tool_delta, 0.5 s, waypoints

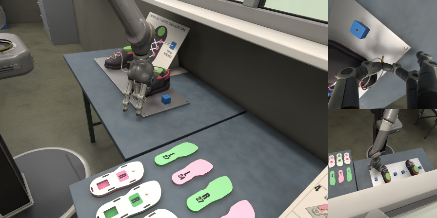R -47 476 751, 6 99 10, -39 12 -91, 0, tips 0 -13 158, 30 99 175, 0 8 159, -30 101 174. Base. Camera 532, 5 58 81, 100 -9 0

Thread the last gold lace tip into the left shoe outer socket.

R488489468507523397500t500508495i500496502m500489494r500494502 B500500500
